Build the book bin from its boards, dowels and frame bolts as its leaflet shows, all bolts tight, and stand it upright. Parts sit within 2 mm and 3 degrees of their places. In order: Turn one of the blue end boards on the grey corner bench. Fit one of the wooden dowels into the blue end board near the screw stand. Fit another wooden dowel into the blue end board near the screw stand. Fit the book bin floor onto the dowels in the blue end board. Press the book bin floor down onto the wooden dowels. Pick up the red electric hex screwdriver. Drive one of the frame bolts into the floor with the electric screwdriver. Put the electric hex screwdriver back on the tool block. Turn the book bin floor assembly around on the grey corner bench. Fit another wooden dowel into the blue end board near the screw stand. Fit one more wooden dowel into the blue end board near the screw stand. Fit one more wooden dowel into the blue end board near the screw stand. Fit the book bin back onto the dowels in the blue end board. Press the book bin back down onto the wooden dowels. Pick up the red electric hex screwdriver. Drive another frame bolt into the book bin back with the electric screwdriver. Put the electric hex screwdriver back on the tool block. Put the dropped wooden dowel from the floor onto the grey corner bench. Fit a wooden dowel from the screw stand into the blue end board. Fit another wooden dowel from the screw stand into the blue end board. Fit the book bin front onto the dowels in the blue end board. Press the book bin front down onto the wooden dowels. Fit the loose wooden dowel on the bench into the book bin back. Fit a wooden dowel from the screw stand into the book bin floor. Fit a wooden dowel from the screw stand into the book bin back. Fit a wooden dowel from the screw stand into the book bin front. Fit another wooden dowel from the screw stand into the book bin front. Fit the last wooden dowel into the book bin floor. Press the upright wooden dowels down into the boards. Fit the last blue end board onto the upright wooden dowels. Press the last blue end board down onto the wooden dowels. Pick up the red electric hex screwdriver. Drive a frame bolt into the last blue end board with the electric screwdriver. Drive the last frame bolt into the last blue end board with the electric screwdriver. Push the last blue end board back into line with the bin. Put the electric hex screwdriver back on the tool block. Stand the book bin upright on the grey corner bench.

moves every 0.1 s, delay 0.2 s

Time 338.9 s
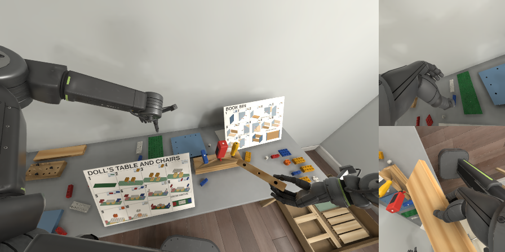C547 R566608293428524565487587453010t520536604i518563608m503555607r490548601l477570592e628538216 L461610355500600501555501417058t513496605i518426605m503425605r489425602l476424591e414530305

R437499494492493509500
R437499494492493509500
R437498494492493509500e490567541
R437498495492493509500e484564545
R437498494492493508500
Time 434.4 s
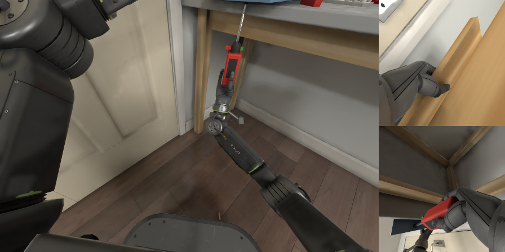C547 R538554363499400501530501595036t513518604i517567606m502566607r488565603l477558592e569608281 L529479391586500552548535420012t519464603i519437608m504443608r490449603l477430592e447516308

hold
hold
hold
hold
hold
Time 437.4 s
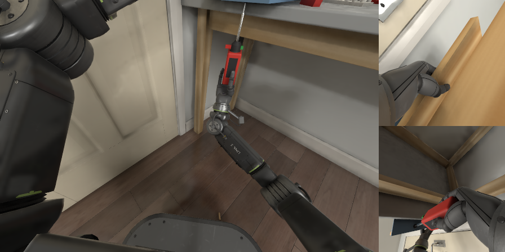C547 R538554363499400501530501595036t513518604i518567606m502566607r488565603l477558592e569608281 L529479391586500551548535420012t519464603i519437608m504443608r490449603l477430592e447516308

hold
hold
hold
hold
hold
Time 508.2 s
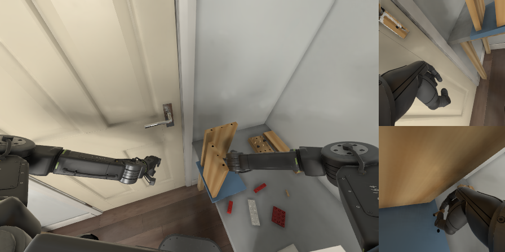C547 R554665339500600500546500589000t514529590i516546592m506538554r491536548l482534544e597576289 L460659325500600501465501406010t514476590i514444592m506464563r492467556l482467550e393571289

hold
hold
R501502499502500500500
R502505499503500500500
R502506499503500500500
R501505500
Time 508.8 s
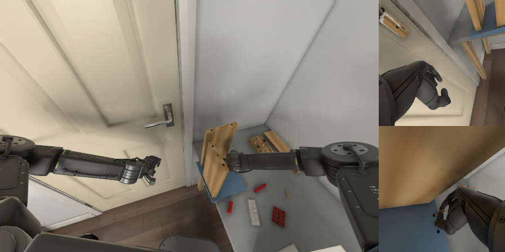C547 R555665339500600500546500589000t514529590i516546592m506538554r491536548l482534544e597576289 L460659325500600501465501406010t514476590i514444592m506464563r492467556l482467550e393571289

R500504500
R500504499
R500504499
R500504499
R500503499
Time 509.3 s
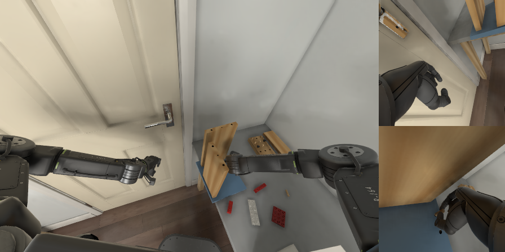C547 R555668339500600503546497589000t514529590i516546592m506538554r491536548l482534544e597578288 L460659325500600501465501406010t514476590i514444592m506464563r492467556l482467550e393571289

hold
hold
R501501499t501505498i501495497m500499501r500500501
R501502499t502512494i502488492m500499502l500500501
R500504499t503520488i504482486m500500501
R500507499t503522486i504480484m500500499r500500499l500501499
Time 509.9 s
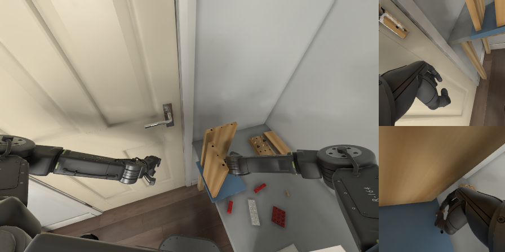C547 R555669339500600503546497589000t514529590i516546592m506538554r491536549l482534544e596579288 L460659325500600501465501406010t514476590i514444592m506464563r492467556l482467550e393571290

R500509499t504522485i505479483
R501510499m500500498r500501498
R501511499l500500499
R501512499m500501499
hold
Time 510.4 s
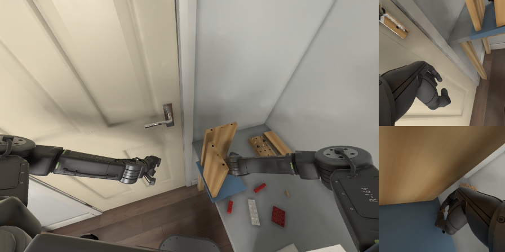C547 R555670340500600503546497589000t514530590i516546591m506537554r492536548l482535544e596580289 L461659326500600501465501406010t514476590i514444592m506464563r492467556l482467550e393571290

hold
hold
R500506499t503518490i504484489
R500503499t501506497i501494497
R500500499t500499500i500500501
R500497499t500498500i500501500
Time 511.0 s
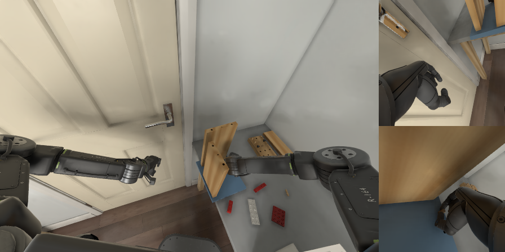C547 R555671340500600503546497589000t514529589i516545591m506538553r492536547l482535543e595581289 L461660326500600501465501406010t514476590i514444592m506464563r492467556l482467550e393571291

R500491498t500498500i500502500
R501483498t500498500i500503499
R506470495t500495501i499508500m500499501r500499501l500500501
R513459492500501500500m500499504l500499503
R523455486t501498501i499506501m500498506r500499503
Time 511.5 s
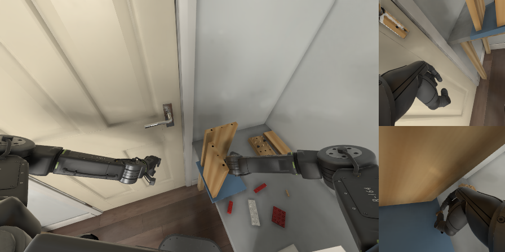C547 R555669339500600503546497589003t514527589i516547591m506538553r492536547l482535543e596579288 L460659325500600501465501406010t514476590i514444592m506464563r492467556l482467550e393571289

R533456481499501500500m500499506r500499506l501498504
R539458477499502500500m500500505r500499505l500500503
R541460476i500501500r500499504
R541462478499502500500m500501502r500499502l500500501
R541466483499502500500l501500501e529475462
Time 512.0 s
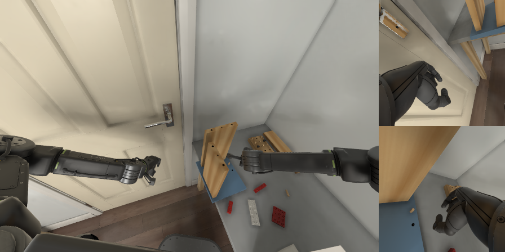C547 R567649333500600503548498588009t515523590i515555591m506536560r492534553l482533548e610567280 L460659325500600501465501406010t514476590i514444592m506464563r492467556l482467550e392571289

R540476493499502500500r500500501
R538487505499502500500
R537502520499502500500l500500501
R536512532
R536520539500501500500
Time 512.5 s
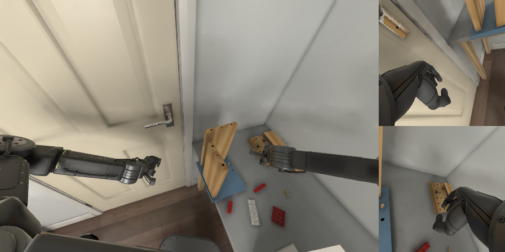C547 R584638330500600501550499586010t515524590i515556591m506537562r492534555l482534549e622558265 L460660326500600501465501406010t514476590i514444592m506464563r492467556l482467550e392571290

R535523542500501500500l500499501
R535524543500502500500
R535524544
R534524544e476514530
R534524544501501499500
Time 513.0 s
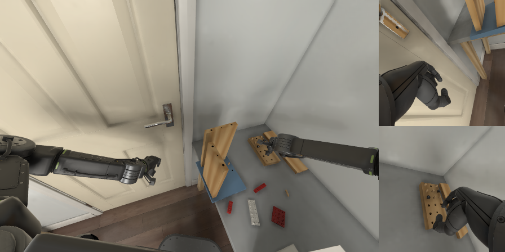C547 R598646345500600500552500586010t515524590i515556591m506537562r492534555l482533550e619560270 L460660325500600501465501406010t514476590i514444592m506464563r492467556l482467550e392571290

R535524545
R533522542501502499500
R522514530
R510506515
hold
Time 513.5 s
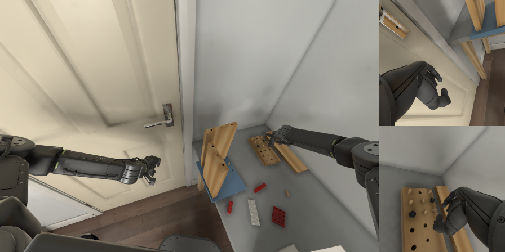C547 R615658366499600499554501584010t515524590i515556591m506537562r492534555l482533550e606568283 L460659325500600501465501406010t514476590i514444592m506464563r492467556l482467550e392571289

hold
hold
hold
hold
hold
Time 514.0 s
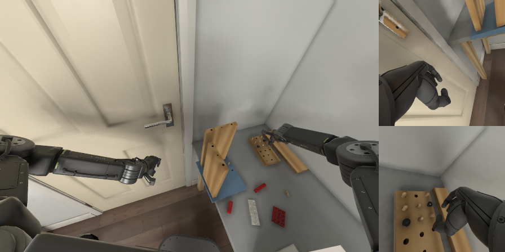C547 R616659368500600500554500584010t515524590i515556591m506537562r492534555l482533550e602572286 L460659325500600501465501406010t514476590i514444592m506464563r492467556l482467550e392571289

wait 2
R498510498
R498521497
R498524497
R499519498
R499513498
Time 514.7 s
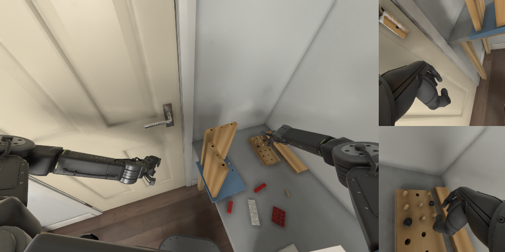C547 R616661368500600500554500584010t515524590i515556591m506537562r492534555l482533550e600575287 L460659325500600501465501406010t514476590i514444592m506464563r492467556l482467550e392571289

R500510498
hold
hold
hold
hold
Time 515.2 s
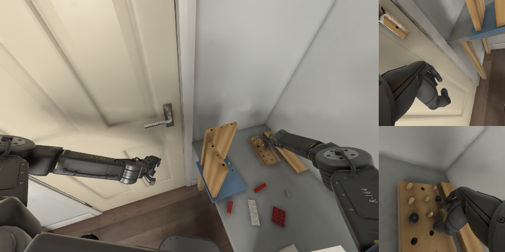C547 R616669368500600500554500584010t515524590i515556591m506537562r492534555l482533550e596580288 L460659325500600501465501406010t514476590i514444592m506464563r492467556l482467550e392571289

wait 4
Rt500505500i500495500
hold
hold
Ri501495500
Ri501495500
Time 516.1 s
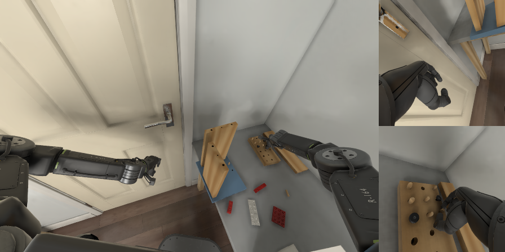C547 R616669368500600500554500584004t515527590i515552592m506537562r492534555l482533550e596581288 L460659325500600501465501406010t514476590i514444592m506464563r492467556l482467550e392571289

Rt500501500i501495500
Rt500502500i500495500
Rt500499500i500499500
Rt500502499i500497498l501500499
Rt501505497i501495496m500500497r500500497l501500498
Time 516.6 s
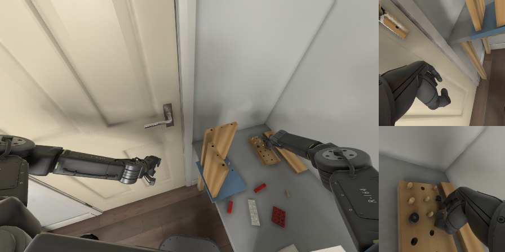C547 R616669368500600500554500584000t515529591i516546592m506537562r492534555l482533550e596581288 L460659325500600501465501406010t514476590i514444592m506464563r492467556l482467550e392571289

Rt501507496i501493495
R499498498i501494496l501500498
Rt501507497i502493496m500500497r500500498l501500498
Rr500500498
Rm500500497r500500498l500500498
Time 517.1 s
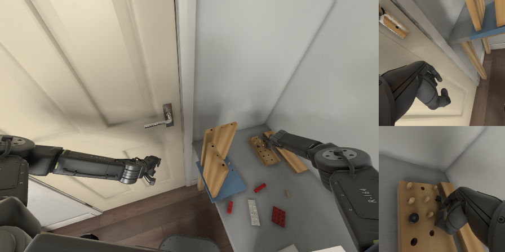C547 R616669368500600500554500584000t515530589i516546591m506537559r492534553l483533548e596581287 L460659325500600501465501406010t514476590i514444592m506464563r492467556l482467550e392571289

Rm500500497r500500498l500500498
hold
Rt501506498m500500498r500500498l500500498
R499498498t501505499i499493497m500500498r500501498
R499496498t501504499i498494497m500501498l500501499
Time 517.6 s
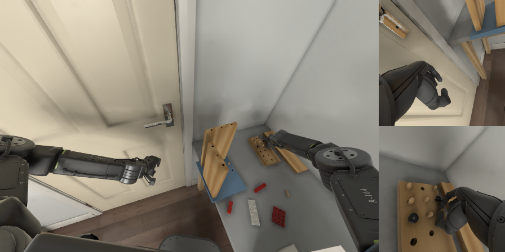C547 R616669368500600500554500584000t515530589i518546591m506537555r492534550l483533545e596580287 L460659325500600501465501406010t514476590i514444592m506464563r492467556l482467550e392571289

R499493498l500501499
R500490498t501504498i499495497r499501499
R500488497t501504498l500501499
R499486498t501503498m500500501
R499485498i501496498r500501500l500501500
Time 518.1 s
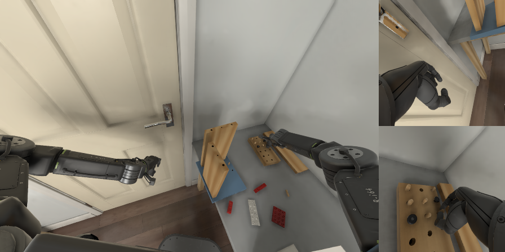C547 R616667368500600500554500584000t515530590i516546592m506538553r492535548l482534544e597579287 L460659325500600501465501406010t514476590i514444592m506464563r492467556l482467550e392571289

R500481498t500503499m500499501
R499480498
R500485498
Rm500500501
Rr500500501
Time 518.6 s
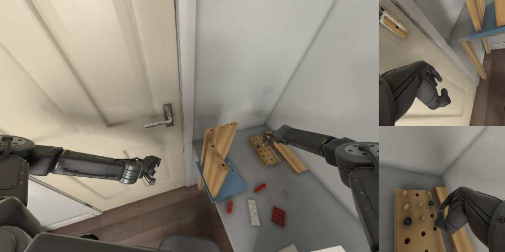C547 R616660368500600500554500584000t515529590i516546592m506537554r491536548l482535543e602573286 L460659325500600501465501406010t514476590i514444592m506464563r492467556l482467550e392571289

Rl500500501
hold
R494499496
R480498486500499500500
R465496476500498500500
R455495470
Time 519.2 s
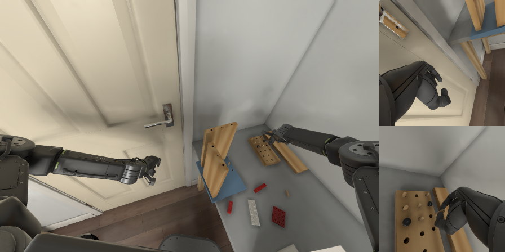C547 R615659368500600500554500584000t515529590i516546592m506537554r492536549l481535544e603571286 L460659325500600501465501406010t514476590i514444592m506464563r492467556l482467550e392571289

R451495468500498501500
R450496468500498501500
R451497468500497501500
R451499468
R451502468499498500500e497501503
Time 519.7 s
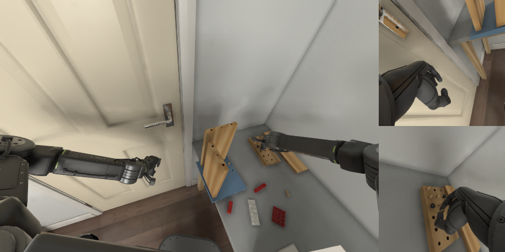C547 R598657356500600500552499585000t515529590i516546592m506537554r492536549l481535544e609567281 L460659325500600501465501406010t514476590i514444592m506464563r492467556l482467550e392571289

R451505468499498500500
R451508468499497500500
R452511468
R452513469500498501500
R453514469500498501500
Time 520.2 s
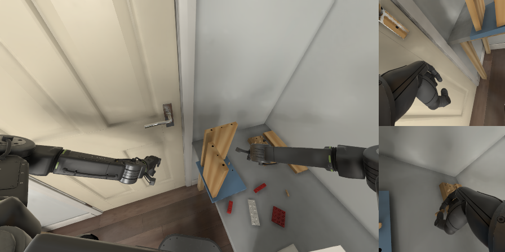C547 R577659343501600500549500587000t515529590i516546592m506537554r492536549l481535544e609568281 L460659325500600501465501406010t514476590i514444592m506464563r492467556l482467550e392571289

R457512472
R472508481500498500500
hold
hold
hold
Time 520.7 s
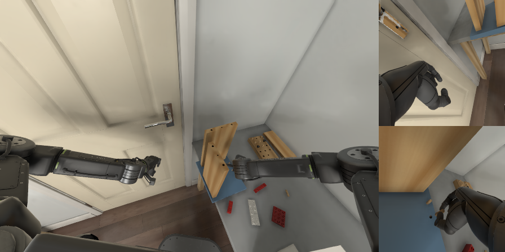C547 R558664331500600500547500588000t515529590i516546592m506537554r492536549l481535544e603575285 L460659325500600501465501406010t514476590i514444592m506464563r492467556l482467550e393571289

hold
hold
hold
R501500500
hold
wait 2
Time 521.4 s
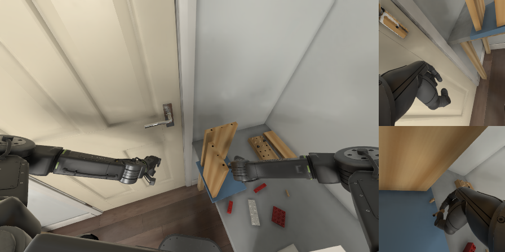C547 R557664330500600500546500589000t515529590i516546592m506537554r492536549l481535544e603575285 L460659325500600501465501406010t514476590i514444592m506464563r492467556l482467550e393571289

R501503499502500501500
R502505499503500502500
R502506499
R501505499
R500505499
R500504499
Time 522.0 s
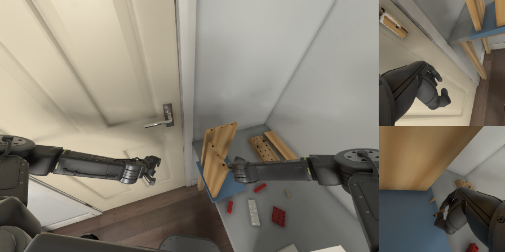C547 R558666331498600503546498589000t515529590i516546592m506537554r492536549l481535544e603576284 L460659325500600501465501406010t514476590i514444592m506464563r492467556l482467550e393571289

R500504499
R500504499
R500503499
hold
hold
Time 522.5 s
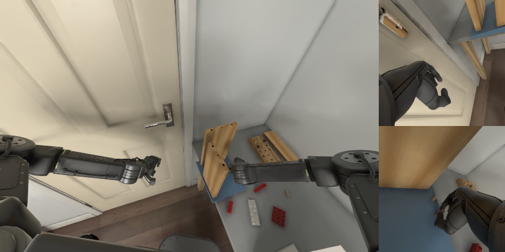C547 R558668331498600503546498589000t515529590i516546592m506537554r492536549l481535544e602578284 L460659325500600501465501406010t514476590i514444592m506464563r492467556l482467550e393571289

hold
Rt501509496i501491494m500500501r500499501
R500502498t502516491i503484489
R500504498t503521485i503479482r500500499
R501506499t504521486i500481483m500500499l501500499
R502508500t504520487i503483486m500500498
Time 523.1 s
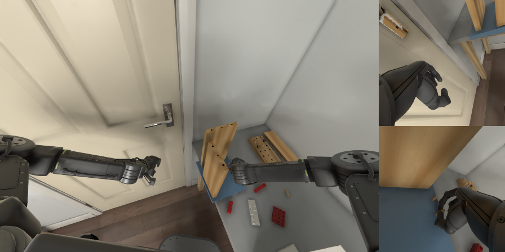C547 R558669331498600503546498589000t514531590i520545592m506537555r492535549l481535544e602578284 L460659325500600501465501406010t514476590i514444592m506464563r492467556l482467550e393571289

R502509499t504518489i503484488r500501498l500500499
R502509499t505520486i504483485
R502509499m500500499
Rt506523484i505482482
hold
